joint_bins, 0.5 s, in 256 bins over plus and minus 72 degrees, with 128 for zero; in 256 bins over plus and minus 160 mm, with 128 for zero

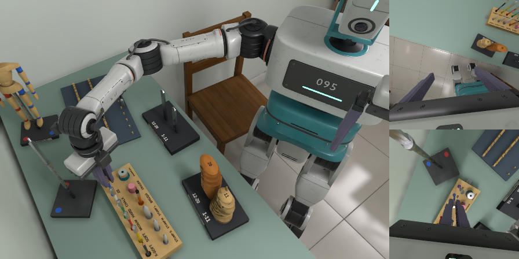R joints 83 51 -71 64 -100 100 106, 554 -422 137, 1 0 -100, -100 6 -1, 10. L joints 152 29 -111 93 143 -100 59, 348 130 417, 0 0 -100, 0 -100 0, 128. Torso joints 358. Base. Camera 761 -12 884, -52 -31 -80, -51 86 0

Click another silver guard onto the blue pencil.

131 128 129 128 128 132 128 0 128 129 128 129 128 128 128 255 128 128 128 128
